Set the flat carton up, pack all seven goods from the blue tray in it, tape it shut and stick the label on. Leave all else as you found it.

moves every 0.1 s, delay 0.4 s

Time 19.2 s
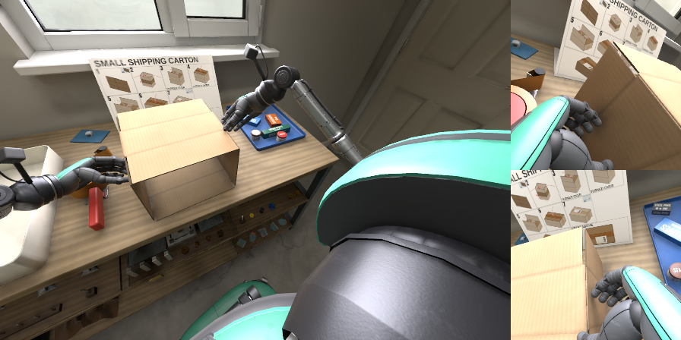C548 R483577362437559449469541586051t516512624i521578625m504578625r488579622l473581609e578573311 L416601329584543533542487410048t515485625i523422626m504422625r487421622l472419609e409583210 E461542

R499517500500503508500t488507500 L500498502502500495500
R498511500t481512500 L500500501500500498500i500501499
Rt478515500
Rt476518499
R500501501500500500500t474519498 Li500501500
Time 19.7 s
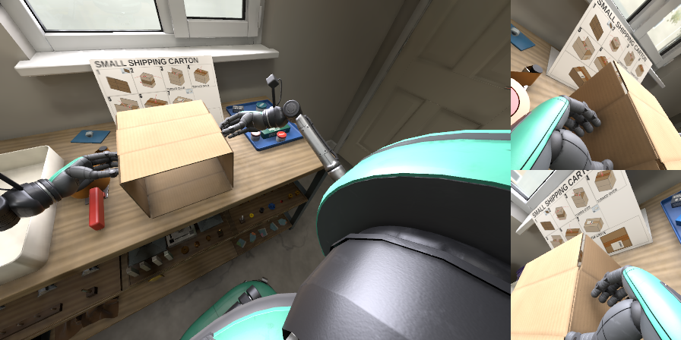C548 R482583363419532451459529586058t531505624i521578625m504578625r488579622l473581609e576587298 L415594331590515540542484411048t515485625i521421626m504422625r487421622l472419609e413587211 E461542

Rt472521498
Rt474520497
Rt476518497
Rt475518496
R499514501502501499500t475518496 L499500502500500499500
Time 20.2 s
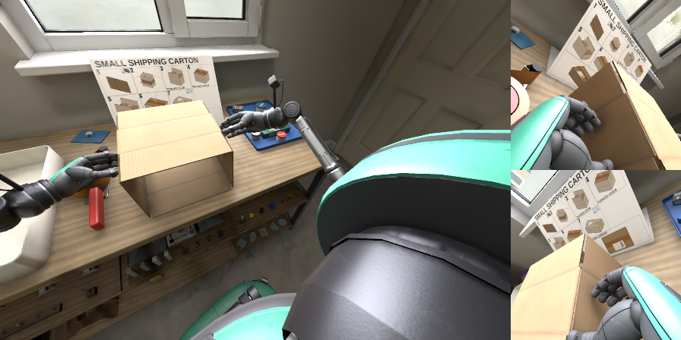C548 R482581363418529450458530586053t526510624i521578625m504578625r488579622l473581609e575588297 L415594330591515540542483411048t515485625i521422625m504422625r487421622l472419609e414587211 E461542

R498527501504502503500t474518495 L499498504501499496500
R498538500505503506500 L499497505502499494500
R497540499503503507500t471521496 L500500506
R496536499503503508500t461524496 L501502506
R495533500503503508500t455526497 L502501506i500499501
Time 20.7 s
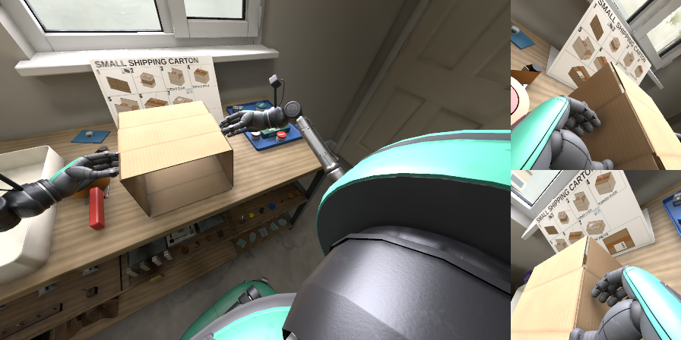C548 R482581363417527451458528586051t526511624i521578625m504578625r488579622l473581609e575588298 L415594331591513540542483411047t515485625i521422625m504422625r487421622l472419609e414587212 E461542

R495530500503502507500t450528498 L503501506
R496525500503501503500t450529500 Li500498501
Rt446532499
Rt445533500 Li501497500
R495521499t448533500 L502502505
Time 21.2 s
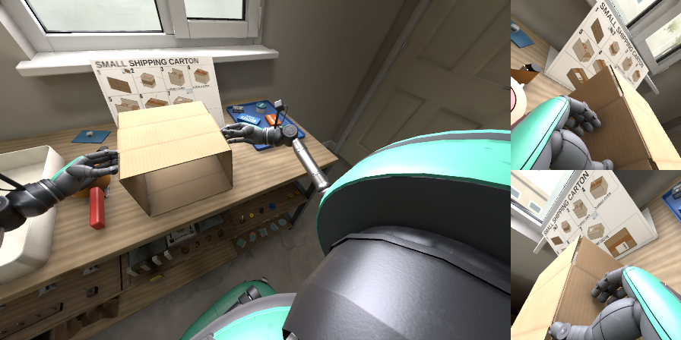C548 R481589364410509457459518589057t555506618i521578625m504578625r488579622l473581609e568597288 L415592332591508542542483411047t515485625i521423625m504422625r487421622l472419609e415588214 E461542

R495520499500499496500t448535500 Li501496500
R495517500495499493500t445537498
R495513501490499490500t446538498i499501501
R495510502488499490500t451539497 Li501496501
R495510503487500490500t455541495
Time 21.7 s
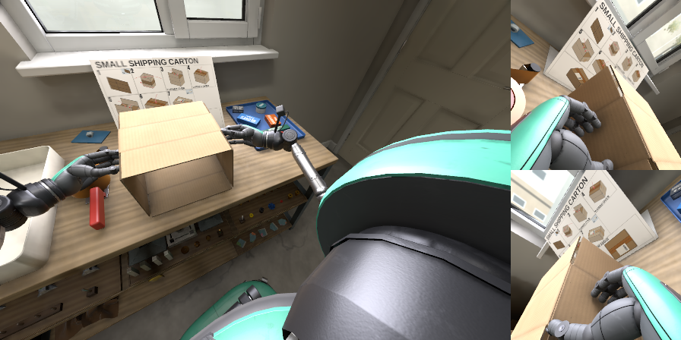C548 R481590364410507458459518590057t557506618i521578625m504578625r488579622l473581609e568597286 L415592333590509542543483411047t515485625i521423625m504422625r487421622l472419609e415588214 E461542

R495509503487500489500t460543493i500499500
R495509503487500489500t465545492
R495509503487500489500 Li500501500
R495510504488498491500i501497500
R496512505492492496500t478545490 Li500502500
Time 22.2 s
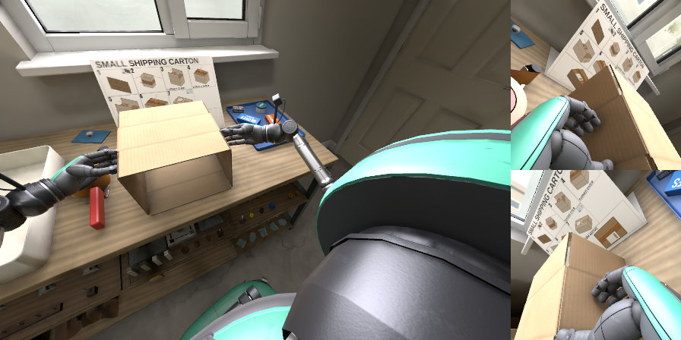C548 R481588364411508455462541583061t540503622i520580626m504578625r488579622l473581609e572594291 L415592332590509542543483411049t515485625i521419626m504422625r487421622l472419609e415588214 E461542

R497515506495487502500i501496500
R497516504496484505500t481544489 Li500501501
R497510502496485507500t492515496i500497500
Rt506479507i500503501
R497499497500496501500t507473509i500506501
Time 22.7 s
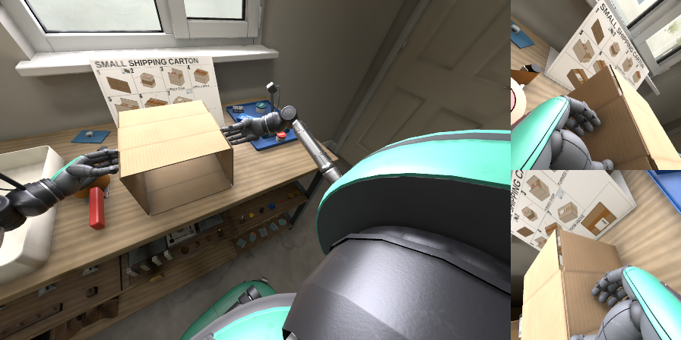C548 R481585365415505448462561569059t524505624i521582625m504578625r488579622l473581609e573588299 L415592332590509542543483411048t515485625i521422625m504422625r487421622l472419609e415588213 E461542

Rt507480505i500507501
Rt504490501i500509501 Lm500499501
Ri501509501 Li500498500
Rt501498500i501509501 Li500498499
Ri501509501
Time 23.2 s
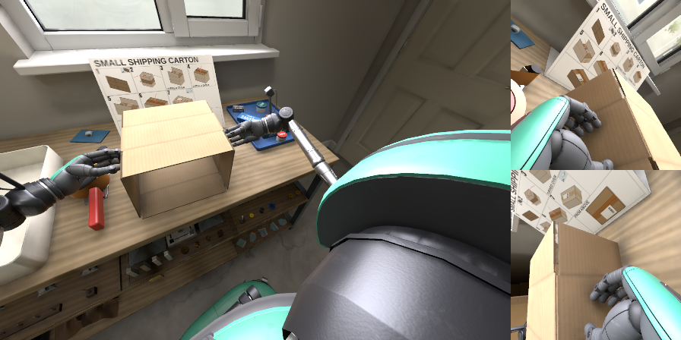C548 R482589365424497435447560560041t513520624i521572625m504578625r488579622l473581609e566587304 L415592332590509542543483411047t515485625i521422626m504422625r487421622l472419609e415587213 E461542

Ri501509501
hold
R497501497500499500500t500502500i500504501m500499500r500498500l500498500 Lt500498500i500501501m500500502r500502500l500501500
R497502497505499502500i500501500m500500501r500495500l500495500 L505501502500501499500t500495500i500505500m500504501r500505500l500504500
R496504497510499505500t501512499i499495500m500497500 L504501504500500499500
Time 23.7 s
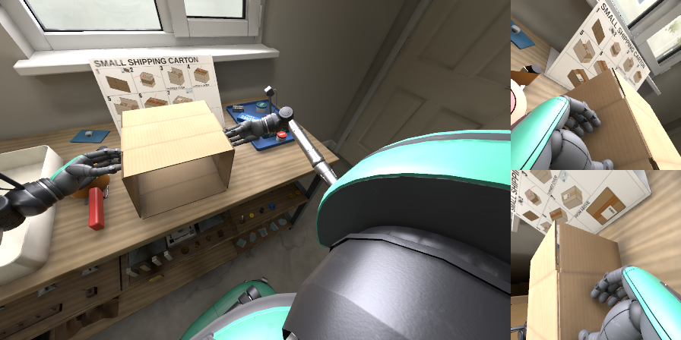C548 R482589365424498435447560560047t515515624i521576625m504578625r488579622l473581609e567587304 L415592332590509542543483411048t515485625i521421625m504422624r487421622l472419609e415587212 E461542

R495504497513499507500t502523496i499489499m500494499 L504500505i500502500m500500501l500504500
R495504498514499507500t503532491i500485497m500490498 L503500504500500500500t501490498i500505499m500500501
R495504498514500507500t499493501i501505501m500498500 L503500503t501486497i500507499m500501500
R495504498514500507500i501513503m500502501 Lt501492498i500505499m500502500
R496504499514500508500i501518504 Lt499507501i500497501m500499501
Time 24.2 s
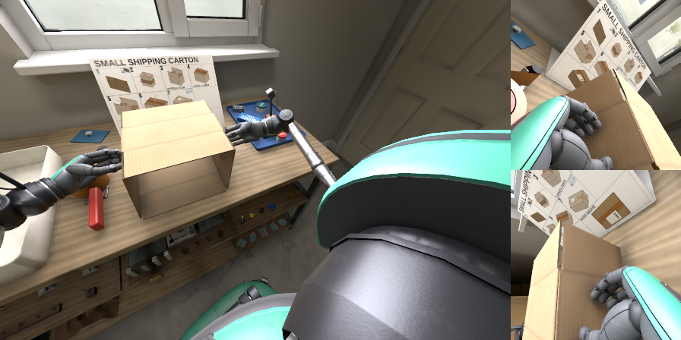C548 R481590365423500436445551566036t515522624i520571625m504576625r488575622l473576609e566588303 L415593333590509543544483412039t515480625i521426625m504428624r487426622l472422609e415587213 E461542

R495504498514500507500i501516503 L505499501
R495503496510504504500i501514502 Lm501497503
R495501494504508501500i501513502 Lm501496503
R495500492501511499500
R494500491501511499500 Li500497500
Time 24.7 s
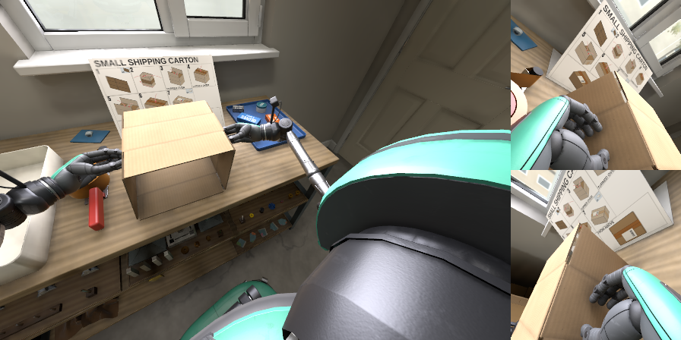C548 R480592366422506438441521578036t515521624i521570624m504573625r488574622l473576609e562593298 L414593334589509544545483412033t515477624i521429625m504429623r487427621l472424609e415587213 E461542

R495500493500507499500i500503500 Lm500495503
R495500496t501505500i499499500m500499500 Li500498500
Rt502516497i499491498m500497499 Li500500501
Rt503528494i499485498m500494499 Li500501500
Rt504533491i500483497m500493498 Lm500499503
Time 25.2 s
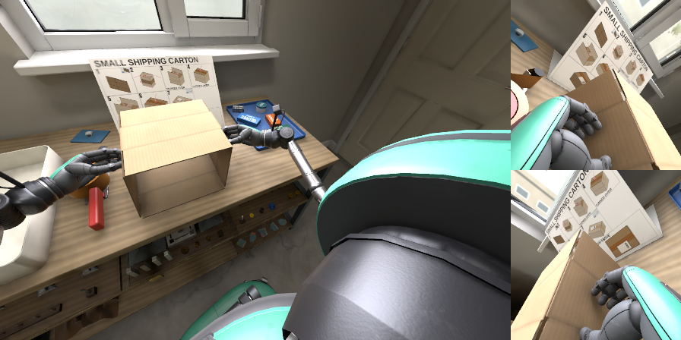C548 R480593365412508454455517588046t514517624i522582626m504573625r488574622l473576609e565597288 L413593334589510544545483413038t514479624i521426625m504426625r487426622l472424609e415587213 E461542

Rt502522494
Rt499479505i500507502m500506501 Li500501500m500500502
Rt498473507i500516504m500507502
Ri501519505
Rt499486502i501514502 Lm500498501
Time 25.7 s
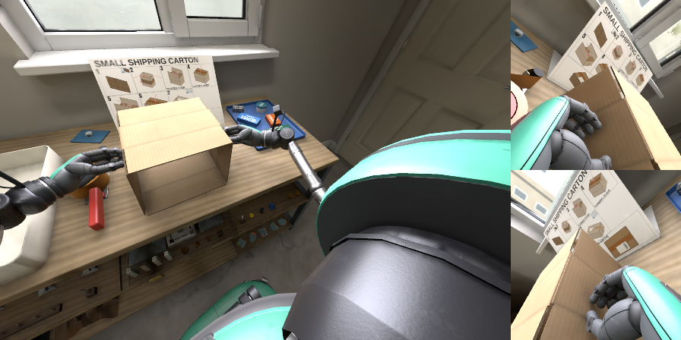C548 R480593365412508454456517588005t517545618i521562622m504567624r488574622l473576609e565597288 L414592334589509544545483413038t514479624i521426625m504426626r487426622l472424609e415587213 E461542

Rt499489502i501513502
Rt500490502 Lt501501500i500499500m500497501r500499500l500499500
R497501497t500487501i500513500m500505500r500504500l500504500 L505501500t501505500i500495500m500493501r500495500l500496500
R500500499t500488500i500512500 L501501499m500492501
R499500503t500490500 L499501501500501499500t500504500i500497500m500491501
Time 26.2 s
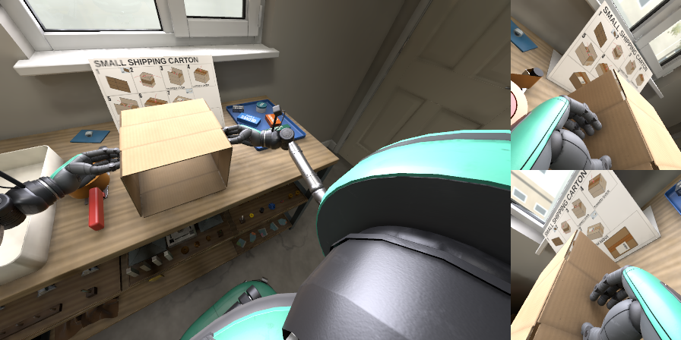C548 R480593365411508454456517588037t515522624i521575626m504573625r488574622l473576609e565597288 L414592334589509544545483412037t514479624i521427625m504427625r487426622l472424609e415587213 E461542

R496500508500498500500i500507499 L497500505500499499500
R494500511t501513499i500497499m500498499 L496500507
R494499512500498499500t502528496i500487499m500494499 L496500508500499500500m500503499
R495499507t504538491i500480499m500492498 L498499506m500504499
R495499501t501496501i500497501m500503501 L502499504
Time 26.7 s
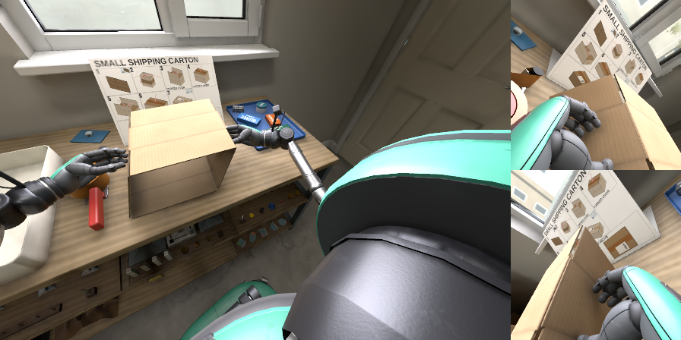C548 R479593366412508454455518588059t514508625i521587626m504578625r488578622l473580609e565597288 L414593334590509543544483412049t515484624i521422625m504419626r487422622l472420609e415587214 E461542

R495500498t500480503i500502500 L505500502m500502500
R495499497t499477504 L506500502
Rt500488501i500501500
R498500499
R499500499
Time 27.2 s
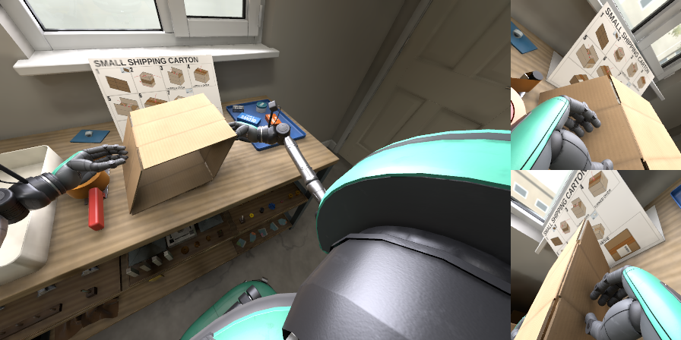C548 R477593370413509451453518587030t516530622i521576625m504575625r488578622l473580609e562595294 L413593337589509545546482413048t515485624i521422625m504421625r487422621l472420609e415586217 E461542

hold
Rt501500500
Rt501499500i500503500m500502500r500502500l500503500 L501500500t500501500i500499500m500499500r500499501l500498500
R505500499t501494500i500508500m500506500r500507500l500507500 L506500499t500506500i500493500m500494500r500493501l500493500
R511500498i500509500 L513500498r500492500
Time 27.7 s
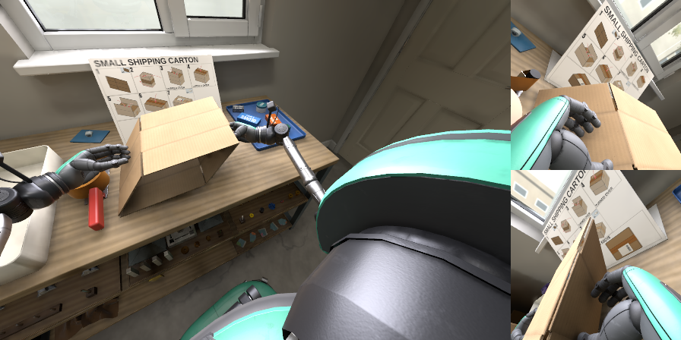C548 R476593369413509451453518587051t515512625i521578625m504578625r488578622l473580609e561595293 L414593337589509545546482413047t515485624i521422625m504422625r487422621l472420609e416586217 E461542

R516499497t501495500i500505500 L517499497m500495500r500492500
R517499497t501497499i500501500 L517499497i500499500r500495499
R517499497i501501500 L517500497
R517500497t500506500i500498500m500499500 L517500497r500500499
R517499497t500513500i500494500m500497499 L517500497r500502500
R516499497t500515500i500492500 L517499497
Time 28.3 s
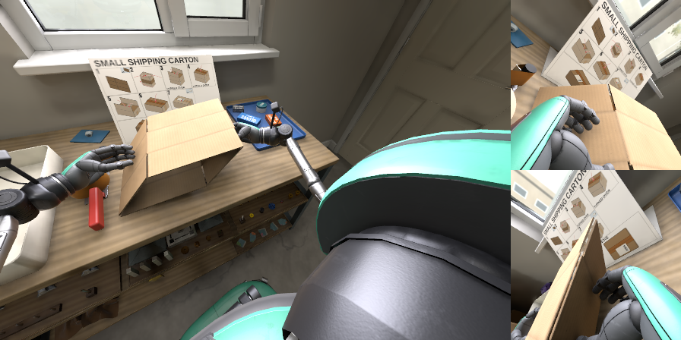C548 R480593368413509452454518587063t515507625i521586625m504584625r488585622l472587609e564595292 L418593337589509545546482413059t515490624i521416625m504416625r487414622l472413609e417588215 E461542

R516500498t500508500i500496500m500497500r500494500l500494500 L517500497r500503501
R517500498t500499500i500501500m500499500 L517500497
R520499502t500494500i500503500 L512500497r500503500
R523499507t501493500i500503500m500501500 L504499498r500502500
R526498511t501496500i500501500m500503500r500503500l500502500 L498498499r500501500
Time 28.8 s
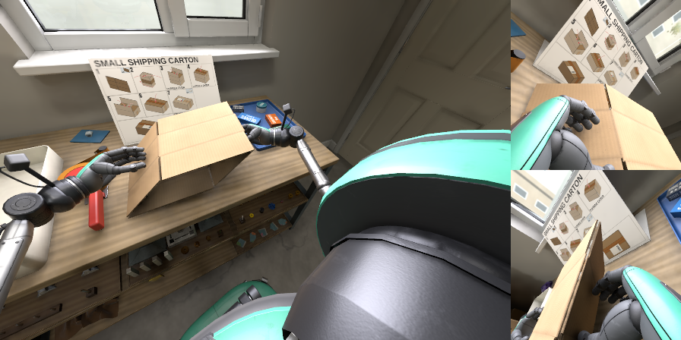C548 R489593367413509452454518587050t515516624i521581625m504581625r488585622l472587609e568595289 L427593335589509545546482413060t515491624i521416625m504416625r488412621l472413609e419591211 E461542

R526498513t501501500i500497500m500496500r500495500l500498501 L497498499
R526498513t501499500i500499500m500500501r500498500l500497500 L498498499
R526499512t501495500i501502500m500503500r500505500l500503500 L498498499
R527498512t500495500i501504500m500505500 L498498499
R526498512t500497500 L498498499
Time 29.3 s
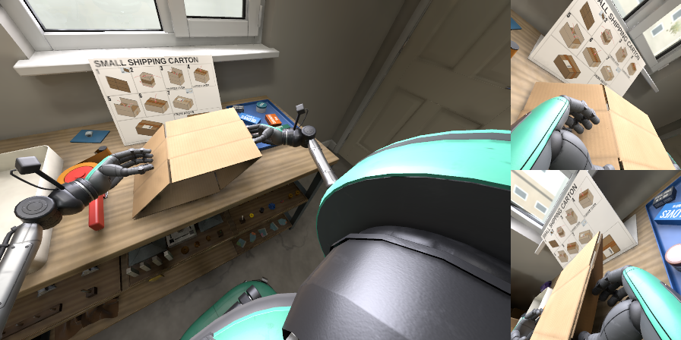C548 R500593369413509452454518587054t514513624i521583625m504581625r488580622l472581609e572594289 L432593334589509545546482413060t515491624i521416625m504416625r488416622l472413609e420592209 E461542

R526498513i500501500l500504500 L498498499
R526499512 L498499499
R518499509 L498499499
R508499503
R501500500
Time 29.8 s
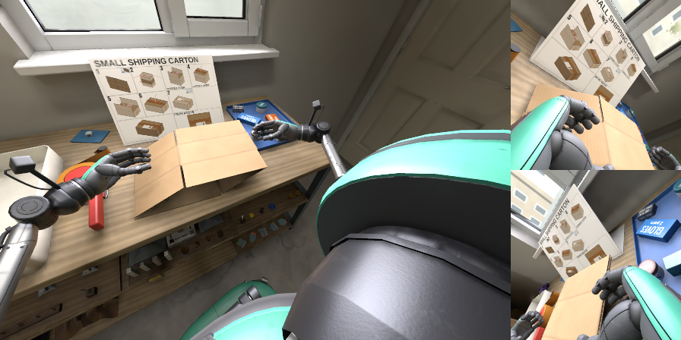C548 R516592377413509452453518587060t515509624i521585625m504584625r488584622l472585609e575588296 L430592334589509545546482413060t515491624i521416625m504416625r488416622l472413609e419592209 E461542

hold
hold
R499499500500502494500 L499500500500500502500
R499498500501504485500 L497500500498501506500
R499496499502505479500 L496500499497501508500
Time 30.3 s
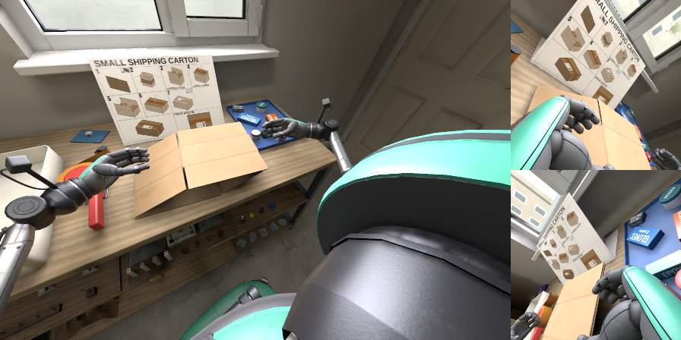C548 R522591380413509452453517587060t515509624i521585625m504584625r488584622l472587609e576587298 L430591333589509545545482413060t515491624i521416625m504416625r488416622l472413609e419591209 E461542

R499496498502505477500e525484496 L495501499497501508500e488491500
R498497499502505476500 L493501499496502512500
R496497499502506474500 L490500500494504518500
R494497499502507473500 L487499500493505523500
R493497499502506473500 L485498500491505526500
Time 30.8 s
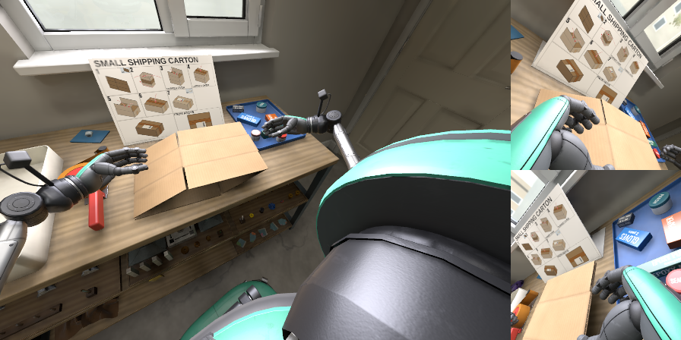C548 R522591380415530457464526589060t515509624i521585625m504584625r488584622l472587609e582584296 L429592333588517543546484413060t515491624i521416625m504416625r488416622l472413609e417590209 E461542

R493498499502505475500 L485497500491505527500
R492499499502505477500 L486496500491506528500
R492499499501505480500 L487497500490506528500
R492500499501504481500 L487498500490505528500
R492500499502504482500 L487502500491505528500
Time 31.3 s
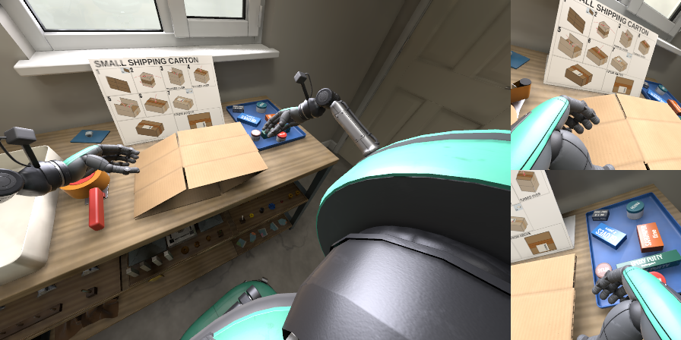C548 R520592380435568467489535593060t515509624i521585625m504584625r488584622l472587609e593572299 L422594333578554532544490411060t515491624i521416625m504416625r488416622l472413609e407581212 E461542

R492500499502504483500 L488506501491506528500
R493500499501504484500 L488512501490506528500
R494501500501504485500 L488518500490505528500
R493502499501503486500 L489523500491505526500
R493501499501503487500 L490526500492505524500
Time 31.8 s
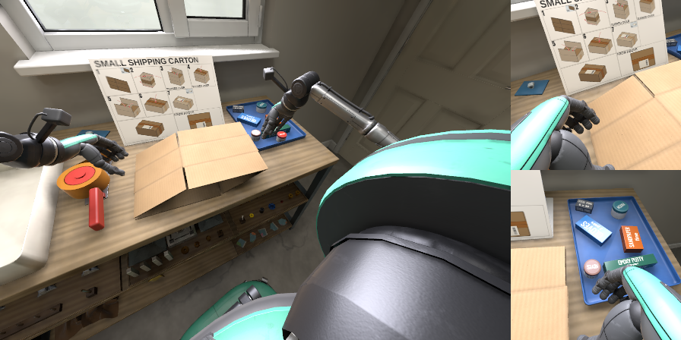C548 R516594379462589473510533594060t515509624i521585625m504584625r488584622l472587609e594557309 L413595332541590513538496408060t515491624i521416625m504416625r488416622l472413609e401569219 E461542

R495500499500502491500 L493520500495504516500
L498508500498502507500e500497503
hold
hold
L500499500
